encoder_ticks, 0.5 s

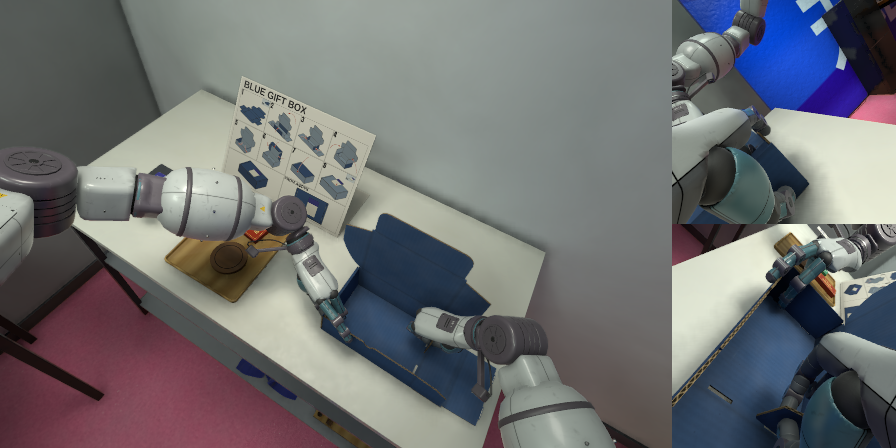R joints 54 44 -58 92 79 -58 -58, 675 -159 35, 21 -6 -98, 5 100 -5, 0, tips 23 45 133, 29 64 135, 8 56 78. L joints 77 42 -97 83 -42 54 79, 599 79 26, -5 -32 -95, 34 89 -32, 41, tips 26 -59 148, 30 -160 130, 5 -82 159. Torso joints 553. Camera 264 -98 883, 53 28 -80, 54 -84 7
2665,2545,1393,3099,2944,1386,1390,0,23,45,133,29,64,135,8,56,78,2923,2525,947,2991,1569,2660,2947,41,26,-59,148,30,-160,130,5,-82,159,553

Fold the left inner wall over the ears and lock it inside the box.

2662,2543,1392,3094,2944,1387,1388,0,22,56,127,30,53,128,8,56,79,3041,2469,817,3022,1437,2639,3136,28,27,-65,145,29,-160,130,6,-69,155,554
